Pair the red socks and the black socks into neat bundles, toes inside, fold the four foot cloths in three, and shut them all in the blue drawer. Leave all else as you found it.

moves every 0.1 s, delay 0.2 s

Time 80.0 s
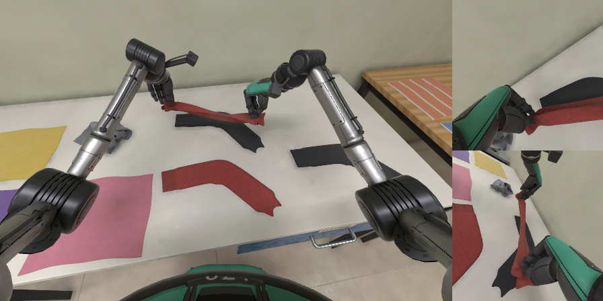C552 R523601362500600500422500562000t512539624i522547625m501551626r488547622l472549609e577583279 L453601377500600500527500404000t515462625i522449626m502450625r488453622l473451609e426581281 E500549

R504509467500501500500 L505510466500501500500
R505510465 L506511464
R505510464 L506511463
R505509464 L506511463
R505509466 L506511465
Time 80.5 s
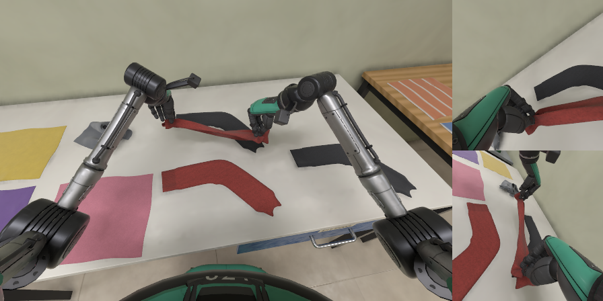C552 R525606346500600501422500563000t512539624i522547625m501551626r488547622l472549609e585590266 L456606360500600501526501403000t515462625i522449626m502450625r488453622l473451609e421590269 E500549

R504508469 L505510468
R503507474499501500500 L504508473499501500500
R502505480 L504506479
R502503489 L502503488
R501501496
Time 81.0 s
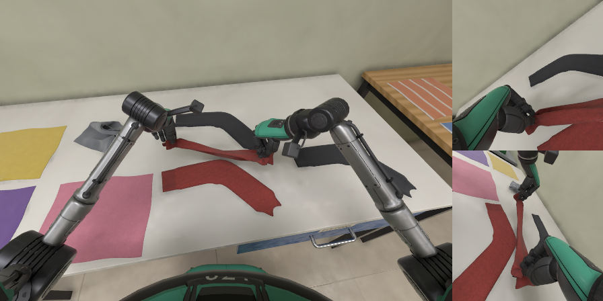C552 R527610330500600500423500564000t512539624i521547625m501551626r488547622l472549609e591593253 L458611344500600500525500403000t515462625i522449626m502450625r488453622l473451609e417595257 E500549

Lt506456476
hold
hold
Li496524488
L500500500
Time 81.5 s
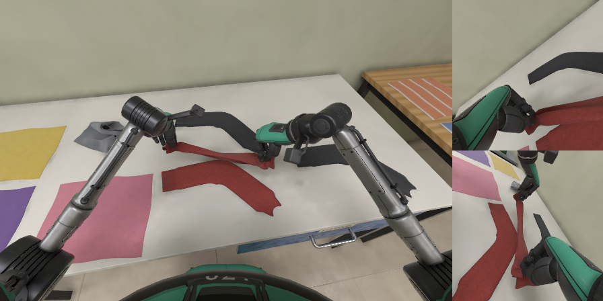C552 R527610330500600500423500564000t512539624i521547624m501551626r488547622l472549609e591593252 L458611343500600500525500403000t515462625i522449626m502450625r488453622l473451609e417595257 E500549

hold
hold
hold
hold
R500500500
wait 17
R499502498 L500503498
R499506495 L499506495
R498509493 L498508493
R498510491 L497509492e492500490
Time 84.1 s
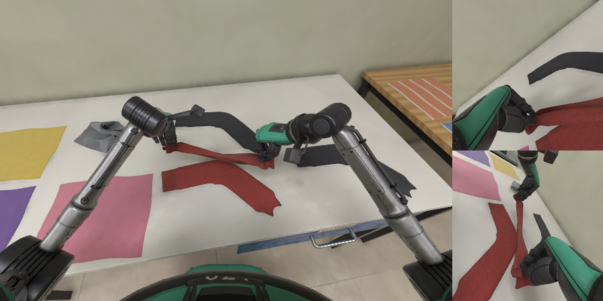C552 R527611329500600500423500564000t512539624i521547625m501551626r488547622l472549609e592593251 L458612343500600500525500403000t514462626i522449626m502450625r488453622l473451609e417595255 E500549

R497511490 L497512491
R497512490 L497514489
R497514489 L497514489
R497514489e499504485 L497514489
R497515487e499504484 L497515488
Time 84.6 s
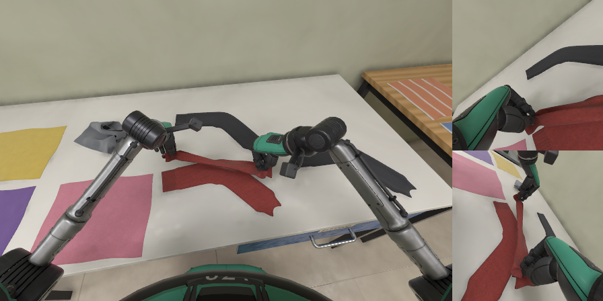C552 R526617325500600500423500564000t512539624i521547624m501551626r488547622l472549609e592594245 L457618338500600500525500403000t514462626i522449626m502450625r488453622l473451609e414596249 E500549

R497515487 L497515487
R497515488 L496515488
R497514489 L496515489
R497514489 L497515489
R497514490 L498514490
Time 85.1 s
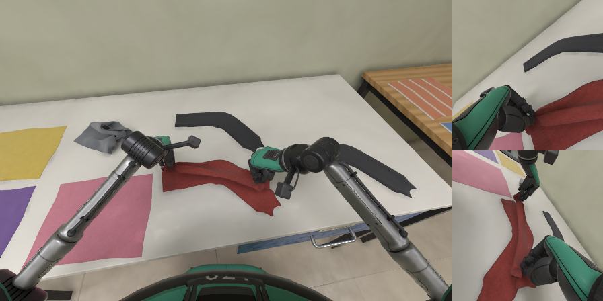C552 R524625318500600500423500564000t512539624i521547624m501551626r488547622l472549609e592596238 L455626331500600500525500403000t514462626i522449626m502450625r488453622l473451609e411596241 E500549

R497513491 L497513491
R498512492 L498512493
R499510494 L498511494
R499508496 L499508496
R499505498 L499505498
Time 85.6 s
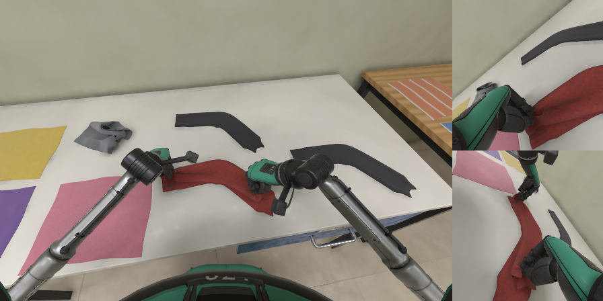C552 R523632314500600500423500563000t512539624i521547624m501551626r488547622l472549609e593596233 L454633327500600500525500403000t514462625i522449626m502450625r488453622l473451609e409596236 E500549

hold
hold
Lt506458477
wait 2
Lm503511494
hold
R501500500 L500500500
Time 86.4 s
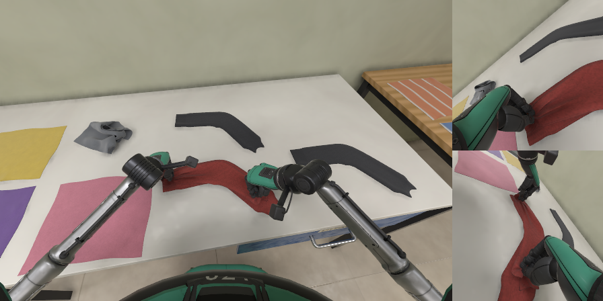C552 R523634313500600500423500563000t512539624i521547624m501551626r488547622l472549609e593596233 L454634326500600500525500403000t515460625i523448626m504450626r488453622l473451609e409596235 E500549

R502502499 L500502500
R504504499 L500505500
R504505499 L500506499
R504504499 L500505499
R502502500
